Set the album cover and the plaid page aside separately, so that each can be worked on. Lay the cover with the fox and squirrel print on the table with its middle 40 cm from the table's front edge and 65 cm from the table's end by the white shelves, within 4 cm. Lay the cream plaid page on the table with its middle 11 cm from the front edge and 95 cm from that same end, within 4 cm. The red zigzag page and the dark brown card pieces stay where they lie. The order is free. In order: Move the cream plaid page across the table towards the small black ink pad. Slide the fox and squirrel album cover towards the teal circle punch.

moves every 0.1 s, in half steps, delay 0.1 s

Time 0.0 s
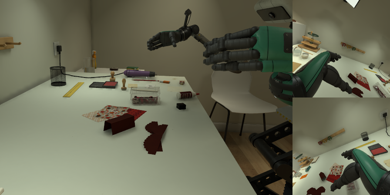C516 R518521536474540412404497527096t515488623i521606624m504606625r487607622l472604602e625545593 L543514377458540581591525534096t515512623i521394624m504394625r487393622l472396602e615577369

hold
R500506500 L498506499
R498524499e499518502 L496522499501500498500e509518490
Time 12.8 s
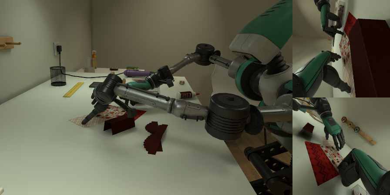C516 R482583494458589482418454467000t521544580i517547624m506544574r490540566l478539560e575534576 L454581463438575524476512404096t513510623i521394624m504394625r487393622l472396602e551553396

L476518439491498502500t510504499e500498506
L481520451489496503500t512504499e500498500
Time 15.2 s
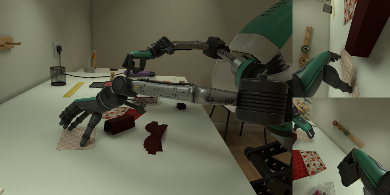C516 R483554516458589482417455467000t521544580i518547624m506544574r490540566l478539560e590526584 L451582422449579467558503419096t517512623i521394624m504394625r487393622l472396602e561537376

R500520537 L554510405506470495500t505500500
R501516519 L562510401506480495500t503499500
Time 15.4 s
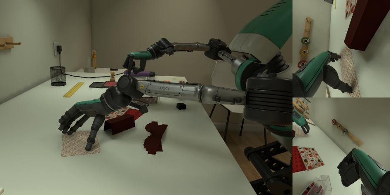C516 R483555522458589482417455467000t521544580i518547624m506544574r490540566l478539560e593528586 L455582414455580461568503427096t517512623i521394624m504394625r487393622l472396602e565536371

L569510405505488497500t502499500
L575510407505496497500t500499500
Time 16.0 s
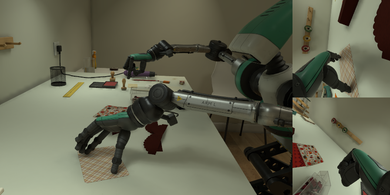C516 R483558525459589483417455467000t521544580i518547624m506544574r490540566l478539560e594529587 L477582388459582461572503431096t513510623i521394624m504394625r487393622l472396602e587540350

L600508435503524497500t504501499
L606508450503528497500t502500500
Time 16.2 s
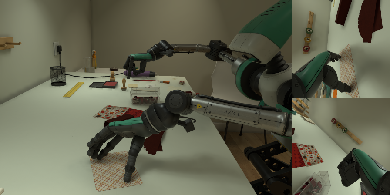C516 R483557525458589483417455467000t521544580i518547624m506544574r490540566l478539560e594529587 L485583382457583464567503426096t513509622i521394624m504394625r487393622l472396602e598544345

L611508463501530498500t505499501
L614508481501532496500t502499501e604556493
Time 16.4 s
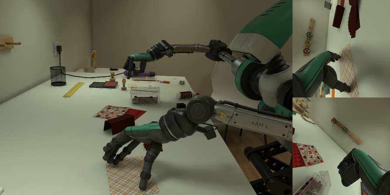C516 R483558525459589483417455467000t521544580i518547624m506544574r490540566l478539560e594529587 L495583377454583469560503420096t513509622i520394624m504394625r487393622l472396602e609549342

L615508498501532496500t506500500e596556501
L611508520504530495500e583552507
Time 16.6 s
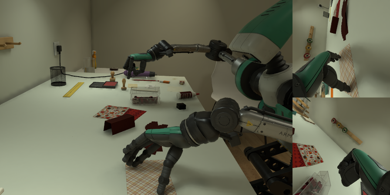C516 R483557525458589483417455467000t521544580i518547624m506544574r490540566l478539560e594529587 L506583375451583474551503414096t512508623i520393624m504394625r487393622l472396602e619554341

L603508540504524493500t504500500i502501501e572540510
L585508564506516487500t507500500e543526508
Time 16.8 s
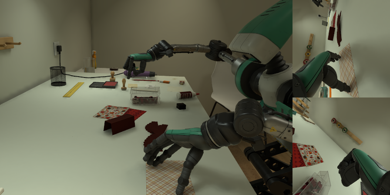C516 R483557525458589483417455467000t521544580i518547624m506544574r490540566l478539560e594529587 L517583376449583479542503409096t512509622i520394624m504394625r487393622l472396602e628559342

L569506585506510481500t506499500e512510503
L553506597507504475500t502498501
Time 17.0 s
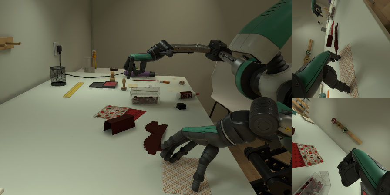C516 R483557525459589483417455467000t521544580i518547624m506544574r490540566l478539560e594529587 L526583382450585484536503407096t512510622i520395624m504394625r487393622l472396602e633562343

L541506603510498474500t506498501i503499500
L529506608511494470500t505498501
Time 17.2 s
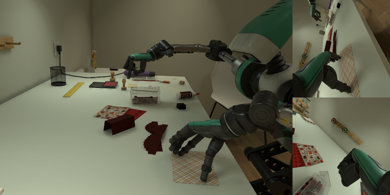C516 R483557525458589483417455467000t521544580i518547624m506544574r490540566l478539560e594529587 L532582391456589486535503406096t513510622i520396625m504394625r487393622l472396602e632562342

L522506612511492468500t503497501i503498500
L519508614511492470500t502497501
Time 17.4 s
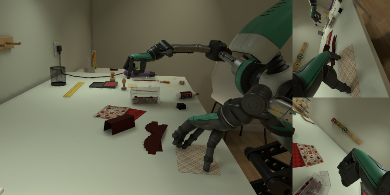C516 R483557525458589483417455467000t521544580i518547624m506544574r490540566l478539560e594529587 L535582402464593488537502407096t513511622i521396625m504394625r487393622l472396602e628558341

L517508615511492476500t505498501
L514508617509492482500t502498501
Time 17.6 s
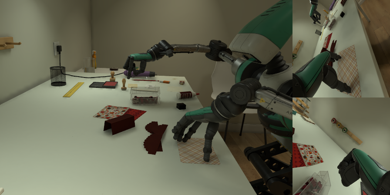C516 R483557525458589483417455467000t521544580i518547624m506544574r490540566l478539560e594529587 L538583413474596490540502408096t513510622i521395625m504394625r487393622l472396602e619553341

L512508616505490489500t506498501i502497499
L510508617501492496500t503497501e401444532
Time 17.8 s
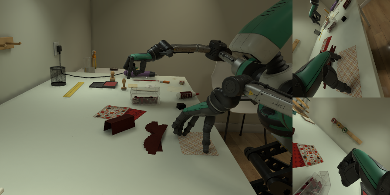C516 R483557525458589483417455467000t521544580i518547624m506544574r490540566l478539560e594529587 L539583424480598493543502410096t513511622i521396625m504394625r487393622l472396602e611549342

L510508617499492504500t506498501e400436542
L507508619497494512500t504498501i502497499
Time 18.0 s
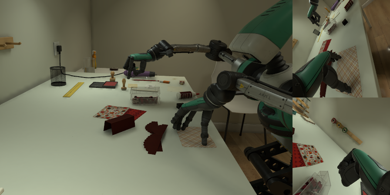C516 R483558525459589483417455467000t521544580i518547624m506544574r490540566l478539560e594529587 L540583435482598492546501411096t514511622i522395625m504394625r487393622l472396602e601544344

L506508616493496517500t502498500i501498499
L504506616492500521500t505497501
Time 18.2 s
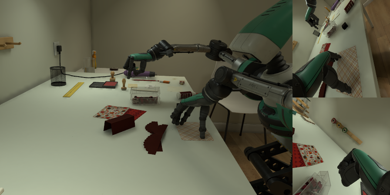C516 R483558525459589483417455467000t521544580i518547624m506544574r490540566l478539560e594529587 L541583446479597490548501412096t514512622i522394624m504394625r487393622l472396602e590536350

L502508607491500522500t506497501i500498499e404440601
L501508592492502521500t505497501
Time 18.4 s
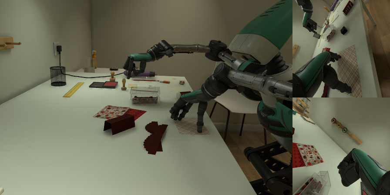C516 R483557525458589483417455467000t521544580i518547624m506544574r490540566l478539560e594529587 L541583455475596487548501412096t515511622i522394624m504394625r487393622l472396602e579530358

L499508575493504519500t502496501
L497508555494504513500
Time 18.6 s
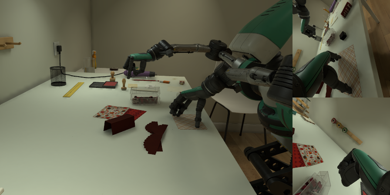C516 R483557524458589483417455467000t521544580i518547624m506544574r490540566l478539560e594529587 L540582466466592484548502412096t516513622i521395624m504394625r487393622l472396602e571524368

R498500499 L497506541498504508500
L497506524t502496501
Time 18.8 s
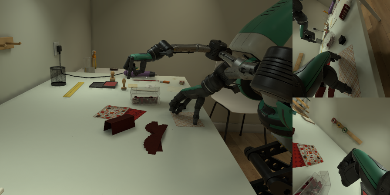C516 R483558525459589483417455467000t521544580i518547624m506544574r490540566l478539560e594529587 L540583472461590482546502411096t514512622i521395624m504394625r487393622l472396602e567522375

Lt504496501
Lt501496501
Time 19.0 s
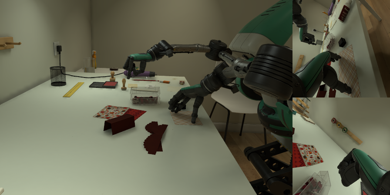C516 R483557525459589483417455467000t521544580i518547624m506544574r490540566l478539560e594529587 L540583475459590482545503411096t514512622i521395624m504394625r487393622l472396602e565522378

L498506499500500500500t504496501
Lt501496501i502497499
Lt504496502
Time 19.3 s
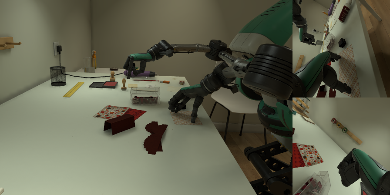C516 R483557524458589483417455467000t521544580i518547624m506544574r490540566l478539560e594529587 L540583475459590482545503411096t514512621i521395624m504394625r487393622l472396602e565522378

hold
Lt501497501
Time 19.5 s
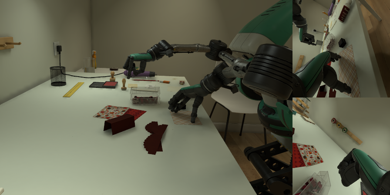C516 R483557525458589483417455467000t521544580i518547624m506544574r490540566l478539560e594529587 L540583475459590482545503411096t514511622i521393624m504394625r487393622l472396602e565522378

L498488499t502497501
L498464499t503497501e514482496
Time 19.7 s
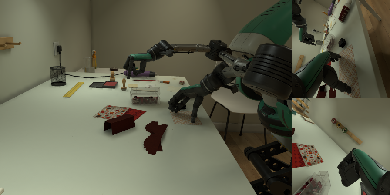C516 R483557525458589483417455467000t521544580i518547624m506544574r490540566l478539560e594529587 L540583475459590482545503411096t514511622i522393624m504394625r487393622l472396602e565522378

L485440502501504502500t501500501i500500499e518480489
L468428503501508504500t498503500i499501500e507502490
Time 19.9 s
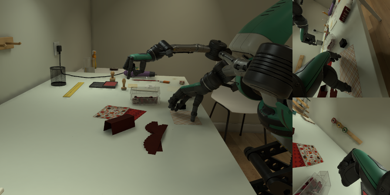C516 R483558525459589483417455467000t521544580i518547624m506544574r490540566l478539560e594529587 L539580475460590482545502411096t516509623i523393624m504394625r487393622l472396602e566520378

L438438505500512506500t498503500e496518493
L416462509498516506500t501503500e488522499
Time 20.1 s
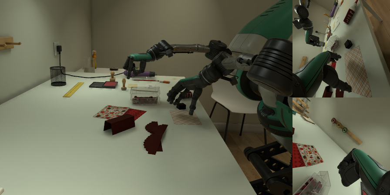C516 R483557525458589483417455467000t521544580i518547624m506544574r490540566l478539560e594529587 L536573476458589483543503410096t515510623i522396625m504394625r487393622l472396602e567520377

L401480511498518508500t501501500e486518506
L399488512500520508500e483522510
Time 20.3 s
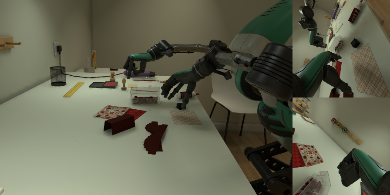C516 R483557524458589483417455467000t521544580i518547624m506544574r490540566l478539560e594529587 L531569476456588484539504408096t514511623i521398625m504394625r487393622l472396602e566522377

L399494512499520510500i500496499e482520513
L397498512499520510500e477524521
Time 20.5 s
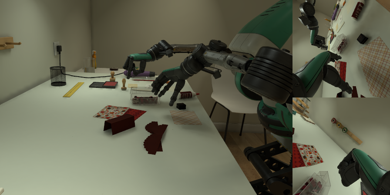C516 R483557525458589483417455467000t521544580i518547624m506544574r490540566l478539560e594529587 L518567478452587487531504405096t515512623i521398625m504394625r487393622l472396602e564524378

L395500511499520510500e476522524
L397502512499520510500e476526526
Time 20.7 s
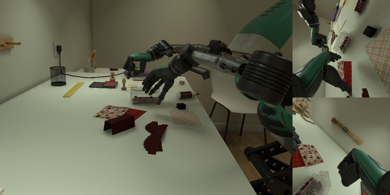C516 R483557524458589483417455467000t521544580i518547624m506544574r490540566l478539560e594529587 L508567480449585490525504403096t515512623i521395624m504394625r487393622l472396602e562526380

L397502512499520510500e474528534
L399506512499520510500e472534538
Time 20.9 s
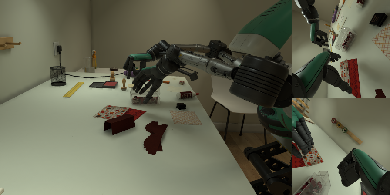C516 R483557525458589483417455467000t521544580i518547624m506544574r490540566l478539560e594529587 L497567481446584494518504402096t515512623i521394624m504394625r487393622l472396602e560528383

R506500485500502500500 L399508510499520510500e470538546
R514500465500504500500 L404512510500518508500e470540552
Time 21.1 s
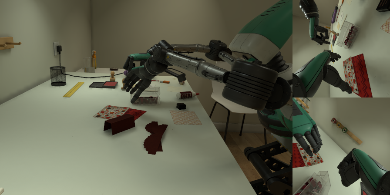C516 R483557525458589483417455467000t521544580i518547624m506544574r490540566l478539560e594529587 L487567482443582497511504401096t515512623i521394624m504394625r487393622l472396602e557531387

R522500440499506502500 L416516509500516508500e475538551
R527498427499506502500 L431518507500514508500e480534546
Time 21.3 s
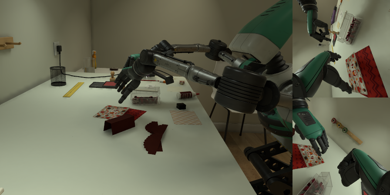C516 R483558523458589483417455467000t521544580i518547624m506544574r490540566l478539560e594528587 L479568483442581500505504400096t515512623i521394624m504394625r487393622l472396602e554535392

R533500416499508504500 L457514506500510506500
R534506410499508504500e471486477
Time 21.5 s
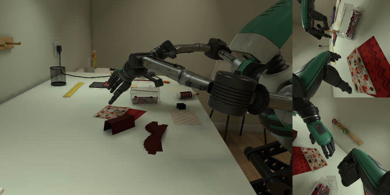C516 R486558515457589484416454470000t521544580i518547624m506544574r490540566l478539560e592526585 L469570485440580503499503400096t515512623i521394624m504394625r487393622l472396602e552539397

R531520413499508502500e465492475 L498500501
R528536425498506501500
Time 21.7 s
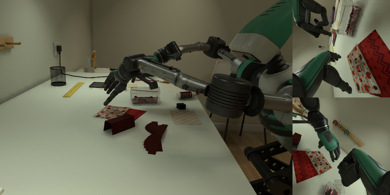C516 R490558506455588485416453472000t521544580i518547624m506544574r490540566l478539560e590524583 L467571485439579505497504400096t515512623i521394624m504394625r487393622l472396602e551541399

R522546444498506501500
R515550463
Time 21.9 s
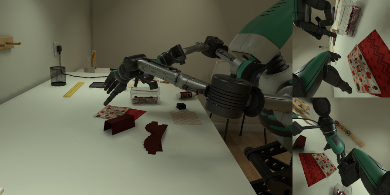C516 R493561498455588486416453474000t521544580i518547624m506544574r490540566l478539560e586524580 L467571485439579505497504400096t515512623i521394624m504394625r487393622l472396602e551541399

R508536479
R504518493500500500500
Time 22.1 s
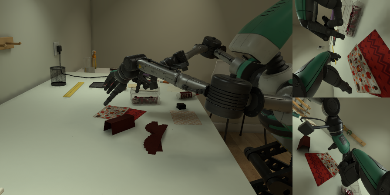C516 R494565495454588486416452476000t521544580i518547624m506544574r490540566l478539560e583525579 L467571485439579505497504400096t515512623i521394624m504394625r487393622l472396602e551541399

R502504499
hold
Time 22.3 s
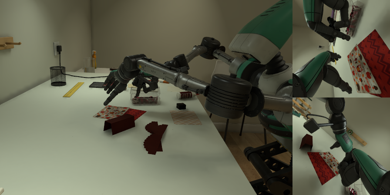C516 R495568493454588486416452476000t521544580i518547624m506544574r490540566l478539560e582525578 L467571485439579505497504400096t515512623i521394624m504394625r487393622l472396602e551541399

hold
R501522488 L501522498
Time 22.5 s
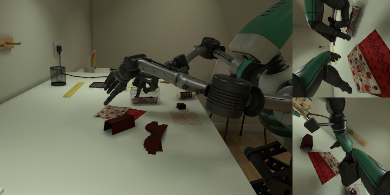C516 R495568493454588486416452476000t521544580i518547624m506544574r490540566l478539560e582526578 L467571485439579505497504400096t515512623i521394624m504394625r487393622l472396602e551541399

R504544478 L502544494
R505558476 L502554494501502498500
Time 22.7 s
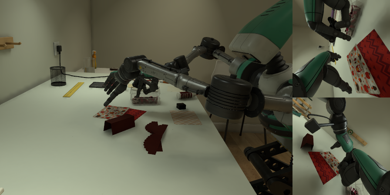C516 R495571492454588486416452476000t521544580i518547624m506544574r490540566l478539560e581526578 L467573485438579505497504400096t515512623i521394624m504394625r487393622l472396602e551541398

R503554484e478526491 L499544496
R502546492e483526495 L500532500500500500500
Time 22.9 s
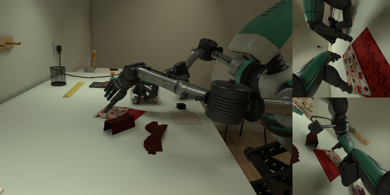C516 R495577489454588486415452476000t521544580i518547624m506544574r490540566l478539560e579527576 L467579485439579506496504400096t515512623i521394624m504394625r487393622l472396602e551544397

R501538498e488522499 L500524500
R500528500e492514500 L502514501
